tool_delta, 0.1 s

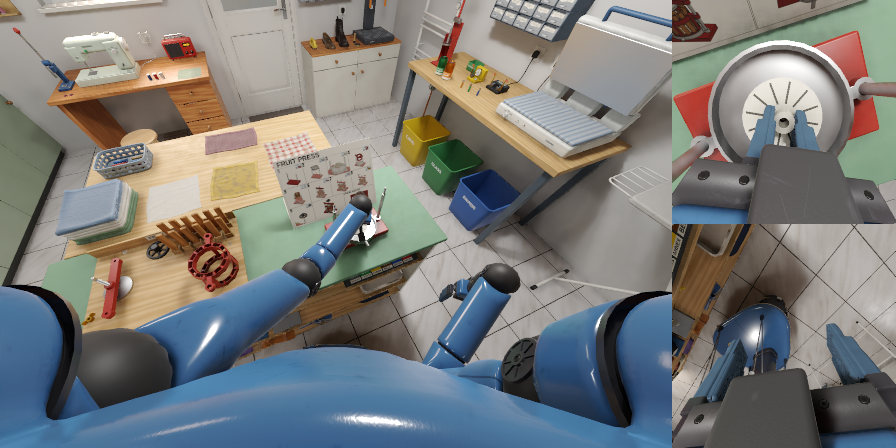R 402 754 195, 0 100 0, 94 0 -35, 94. L 89 786 533, 3 94 34, 99 0 -10, 22. Base. Camera 1704, 0 83 56, 100 0 0

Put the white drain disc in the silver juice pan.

R500500500 L497500510500500500478 B500500500
